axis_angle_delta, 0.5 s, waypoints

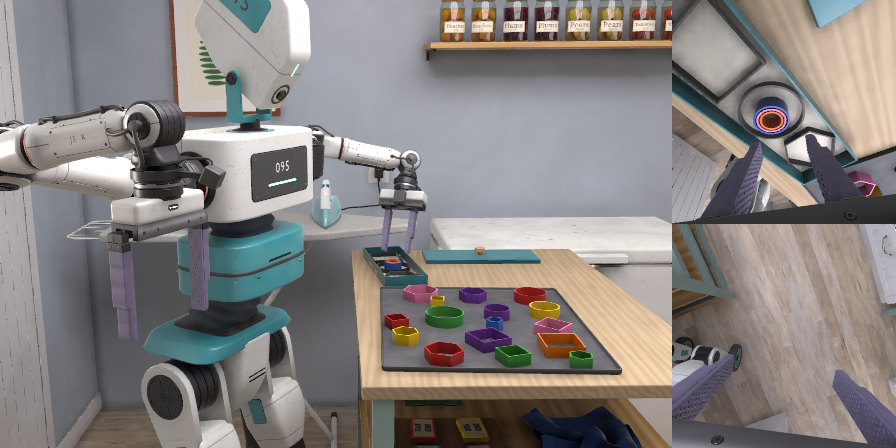R 307 -522 1096, 0 0 -100, 0 -100 0, 128. L 137 575 931, 6 -45 -89, 99 13 0, 56. Base. Camera 975 -1213 1418, -49 85 -21, 87 50 -1

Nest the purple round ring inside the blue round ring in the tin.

right position: 0.0 0.0 0.0; rotation: 0.38 0.93 0.01 0.1
left position: 11.2 -7.4 2.0; gripper: 6.5
base: -0.1 0.0 0.0
